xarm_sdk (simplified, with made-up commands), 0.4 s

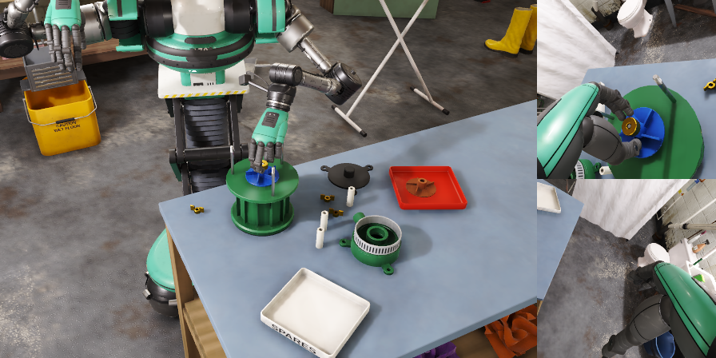R 362 -283 1241, 1 -1 -100, 100 0 1, 96, tips 15 -12 123, 21 106 124, 4 106 125, -13 107 122, -28 104 102. L 498 130 994, 0 0 -100, -86 50 0, 36, tips 15 -22 124, 23 -72 125, 7 -73 125, -10 -40 66, -21 -39 60. Base. Camera 1574 -7 1782, -78 11 -61, 13 99 1
right.set_servo_cartesian([361.7, -282.6, 1240.7, 179.7, 0.5, 90.0])
right.set_gripper_position(850)
right.move_thumb(14.9, -12.0, 123.1)
right.move_index(21.1, 105.6, 124.2)
right.move_middle(3.9, 106.3, 125.3)
right.move_ring(-12.6, 106.7, 121.6)
right.move_little(-28.1, 104.4, 102.2)
left.set_servo_cartesian([497.9, 130.4, 994.0, 179.9, -0.1, -120.1])
left.set_gripper_position(315)
left.move_thumb(15.3, -21.7, 124.3)
left.move_index(23.4, -71.9, 125.4)
left.move_middle(6.7, -72.7, 125.2)
left.move_ring(-9.8, -40.5, 66.2)
left.move_little(-21.0, -39.3, 59.9)
base.move(0.0, 0.0, 0.0)

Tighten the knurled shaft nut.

right.set_servo_cartesian([362.0, -283.0, 1240.5, 179.7, 0.5, 90.0])
left.set_servo_cartesian([499.1, 128.0, 994.7, 179.9, 0.1, -71.7])
left.move_thumb(15.6, -21.5, 124.5)
left.move_index(23.4, -72.2, 125.1)
left.move_middle(6.7, -73.4, 125.1)
left.move_ring(-9.9, -40.5, 66.4)
left.move_little(-20.7, -39.3, 59.9)
base.move(0.1, 0.0, 0.0)
